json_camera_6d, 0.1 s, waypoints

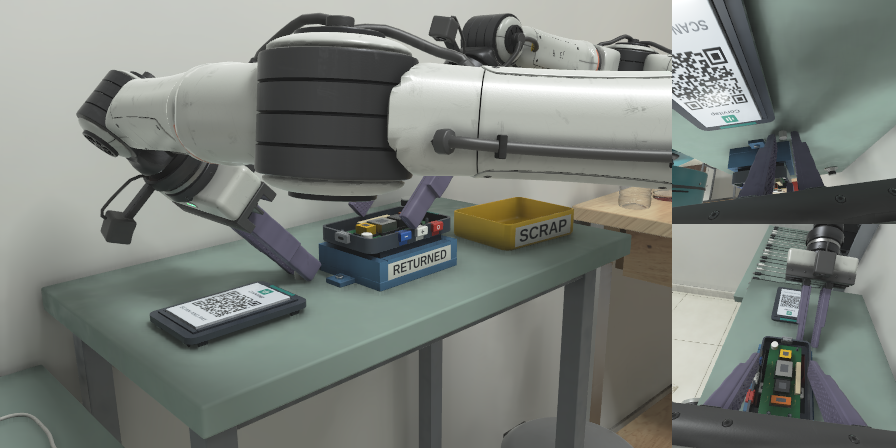R 56 -18 775, -53 81 -27, -65 -17 74, 73. L -42 44 766, 57 55 62, -64 -18 74, 22. Base. Camera 257, -3 -97 -26
{"right": {"position": [0.056, -0.018, 0.775], "rotation": [-0.553, -0.568, -0.609, -0.645, -0.170, 0.745], "gripper": 0.073}, "left": {"position": [-0.042, 0.044, 0.766], "rotation": [-0.516, 0.819, -0.251, -0.643, -0.177, 0.745], "gripper": 0.022}, "base": [0.000, 0.000, 0.000]}

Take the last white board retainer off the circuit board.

{"right": {"position": [0.057, -0.009, 0.779], "rotation": [-0.566, -0.549, -0.615, -0.641, -0.176, 0.747], "gripper": 0.073}, "left": {"position": [-0.038, 0.003, 0.754], "rotation": [-0.519, 0.814, -0.262, -0.651, -0.178, 0.738], "gripper": 0.022}, "base": [0.000, 0.000, 0.001]}
